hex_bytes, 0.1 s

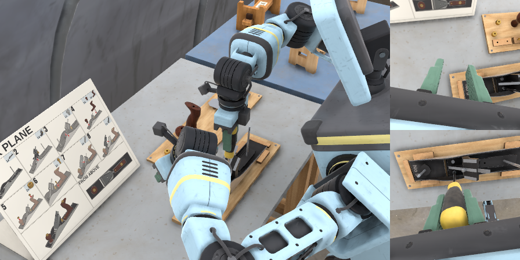R 91 834 976, 1 100 0, 44 0 90, 29. L -68 845 872, -34 82 45, 79 -1 61, 38. Base. Camera 1025, 0 63 78, 100 0 0

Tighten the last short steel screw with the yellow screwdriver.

7FB82F74A80A8137D0FFF800800800800800800A6B800800800
